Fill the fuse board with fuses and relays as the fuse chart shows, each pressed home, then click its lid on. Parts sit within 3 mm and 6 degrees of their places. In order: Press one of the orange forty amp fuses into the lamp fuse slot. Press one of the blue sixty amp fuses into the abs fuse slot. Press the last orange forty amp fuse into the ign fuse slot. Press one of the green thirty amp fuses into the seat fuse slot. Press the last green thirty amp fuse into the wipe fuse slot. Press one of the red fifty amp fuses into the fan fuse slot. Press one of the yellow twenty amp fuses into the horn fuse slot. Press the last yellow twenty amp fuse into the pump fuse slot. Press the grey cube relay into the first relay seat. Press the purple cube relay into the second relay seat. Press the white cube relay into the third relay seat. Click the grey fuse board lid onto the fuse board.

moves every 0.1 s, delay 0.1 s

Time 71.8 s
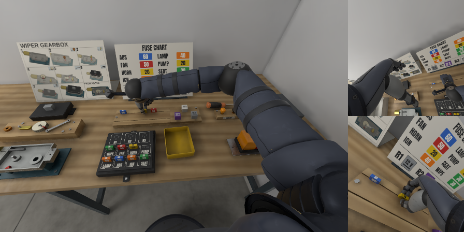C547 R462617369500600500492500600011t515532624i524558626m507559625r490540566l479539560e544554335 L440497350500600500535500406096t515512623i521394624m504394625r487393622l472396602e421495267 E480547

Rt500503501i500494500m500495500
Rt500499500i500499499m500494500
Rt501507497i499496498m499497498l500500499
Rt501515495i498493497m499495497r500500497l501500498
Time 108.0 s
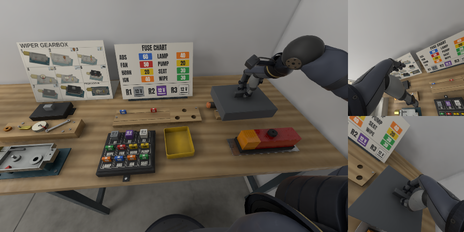C547 R566582355500600501491500600009t515534624i524558625m506558625r490543556l478542550e629554281 L440496350500600500535500406096t515512623i521394624m504394625r487393622l472396602e421495267 E480547

R448500481
R448499482e478482539
R448499482e471479542
R448498481e465478543
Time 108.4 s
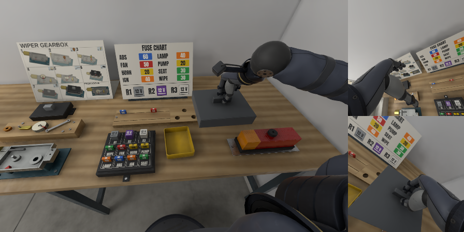C547 R544582347500600501492500600009t515534624i524558625m506558625r490543556l478542550e621548296 L440496350500600500535500406096t515512623i521394624m504394625r487393622l472396602e421495267 E480547

R447499481e461479543
R448499481e454479541
R448500481e448481539
R448499481e443482535
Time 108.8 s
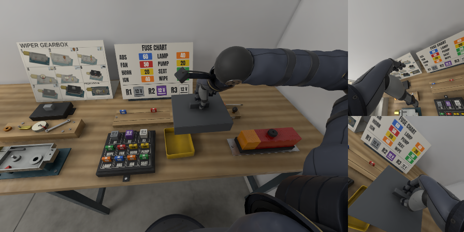C547 R521582339500600501492500600009t515534624i524558625m506558625r490543556l478542550e604538315 L440496350500600500535500406096t515512623i521394624m504394625r487393622l472396602e421495267 E480547

R447499481500500501500e440483530
R447499481e437484524
R448499481e436486518
R448499481e436489513
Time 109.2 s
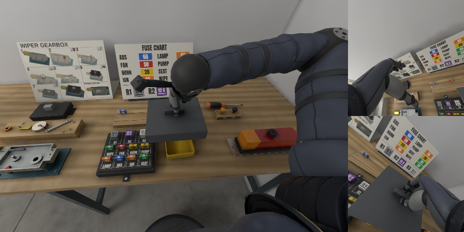C547 R499582331500600501492499600009t515534624i524558625m506558625r490543556l478542550e579531328 L440497350500600500535500406096t515512623i521394624m504394625r487393622l472396602e421495267 E480547

R448499481e436491507
R448500481
R448503481e440488495
R450508482e443487490
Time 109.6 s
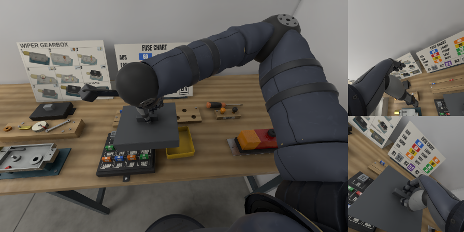C547 R476582323500600501492499600009t515534624i524558625m506558625r490543556l478542550e551527331 L440497350500600500535500406096t515512623i521394624m504394625r487393622l472396602e421495267 E480547

R457519484e449499491
R466530487e458513495
R480536493e473519499
R493535498e485520501
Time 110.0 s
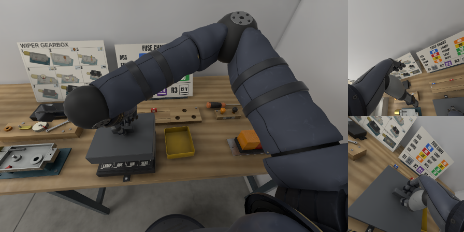C547 R458590316500600501492499600009t515534624i524558625m506558625r490543556l478542550e529527328 L440497350500600500535500406096t515512623i521394624m504394625r487393622l472396602e421495268 E480547

R500526500e494514502
R502515500
hold
R501501499
